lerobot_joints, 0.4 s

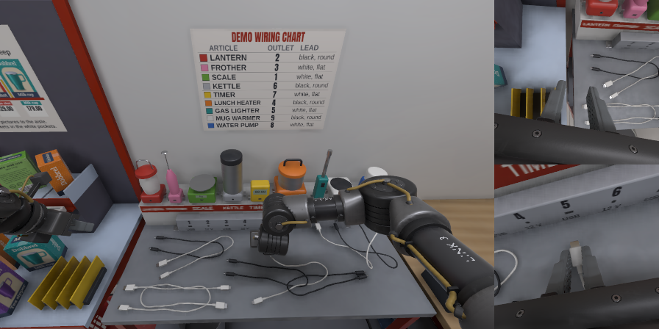R joints 75 13 -103 96 -69 -51 -9, 574 -92 53, 57 -2 -82, -3 -100 0, 16. L joints 120 72 -123 125 -56 -13 -55, 504 405 247, 50 -13 -86, -24 -97 0, 30. Torso joints 842. Base. Head -3 36. Camera 137 -6 694, 81 -4 -59, -5 -100 0
{"right_j1.pos": 75.4, "right_j2.pos": 13.1, "right_j3.pos": -103.5, "right_j4.pos": 95.8, "right_j5.pos": -69.3, "right_j6.pos": -50.6, "right_j7.pos": -9.0, "right_grip.pos": 14, "left_j1.pos": 120.5, "left_j2.pos": 71.5, "left_j3.pos": -123.0, "left_j4.pos": 124.8, "left_j5.pos": -56.4, "left_j6.pos": -13.0, "left_j7.pos": -54.9, "left_grip.pos": 27, "t1.pos": 842.3, "forward.pos": 0.0, "left.pos": 0.0, "turn_left.pos": 0.0, "pan.pos": -3.0, "tilt.pos": 36.0}

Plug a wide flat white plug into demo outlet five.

{"right_j1.pos": 75.4, "right_j2.pos": 13.2, "right_j3.pos": -103.9, "right_j4.pos": 89.9, "right_j5.pos": -62.7, "right_j6.pos": -48.2, "right_j7.pos": -17.3, "right_grip.pos": 0, "left_j1.pos": 120.4, "left_j2.pos": 71.5, "left_j3.pos": -123.0, "left_j4.pos": 124.7, "left_j5.pos": -56.4, "left_j6.pos": -13.0, "left_j7.pos": -54.9, "left_grip.pos": 27, "t1.pos": 842.3, "forward.pos": 0.0, "left.pos": 0.0, "turn_left.pos": 0.0, "pan.pos": -3.0, "tilt.pos": 36.0}
